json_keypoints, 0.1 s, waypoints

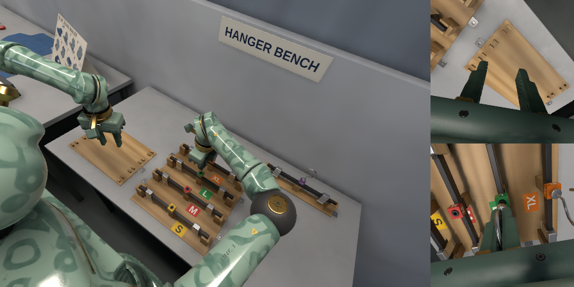R 526 -70 138, 0 0 -100, 100 0 0, 3. L 374 201 210, 0 0 -100, -50 87 0, 40. Base. Camera 168 -259 751, 60 26 -76, 53 -83 14
{"right": {"points": [525.4, -70.6, 257.7, 514.0, -70.4, 137.7, 537.1, -70.4, 137.7]}, "left": {"points": [374.1, 201.3, 330.1, 358.6, 227.2, 210.1, 388.7, 175.1, 210.1]}, "base": [0.0, 0.0, 0.000]}

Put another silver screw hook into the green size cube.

{"right": {"points": [525.6, -72.3, 250.7, 515.6, -72.2, 130.7, 535.7, -72.2, 130.7]}, "left": {"points": [374.6, 200.9, 330.0, 359.2, 226.8, 210.0, 389.2, 174.6, 209.9]}, "base": [0.2, 0.0, 0.000]}
